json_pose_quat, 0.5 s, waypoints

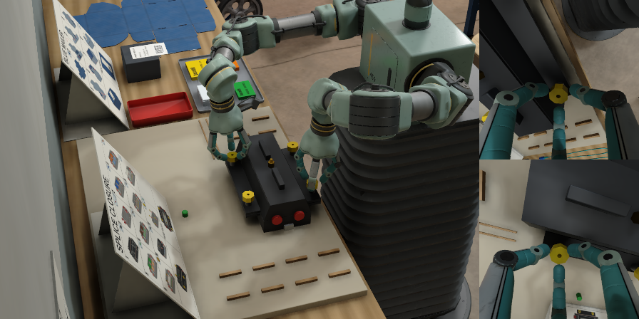R 505 1 110, -11 0 -99, 24 97 -3, 29, tips 0 -24 146, 20 10 146, -19 11 145. L 339 164 111, 11 0 -99, -99 -3 -11, 35, tips 0 26 146, 22 -13 147, -22 -13 147. Base. Camera 844 1470 1291, -19 -76 -62, -97 26 -2
{"right": {"position": [0.505, 0.001, 0.110], "rotation": [0.055, -0.124, -0.991, 0.008], "gripper": 0.029, "thumb": [0.000, -0.024, 0.146], "index": [0.020, 0.010, 0.146], "middle": [-0.019, 0.011, 0.145]}, "left": {"position": [0.339, 0.164, 0.111], "rotation": [0.041, -0.717, 0.695, -0.040], "gripper": 0.035, "thumb": [0.000, 0.026, 0.146], "index": [0.022, -0.013, 0.147], "middle": [-0.022, -0.013, 0.147]}, "base": [0.000, 0.000, 0.000]}

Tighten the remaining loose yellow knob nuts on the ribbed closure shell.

{"right": {"position": [0.505, 0.001, 0.112], "rotation": [0.051, 0.457, -0.888, -0.025], "gripper": 0.035, "thumb": [0.000, -0.025, 0.146], "index": [0.022, 0.012, 0.147], "middle": [-0.022, 0.012, 0.147]}, "left": {"position": [0.339, 0.164, 0.113], "rotation": [0.010, -0.984, 0.168, -0.056], "gripper": 0.036, "index": [0.023, -0.013, 0.147]}}
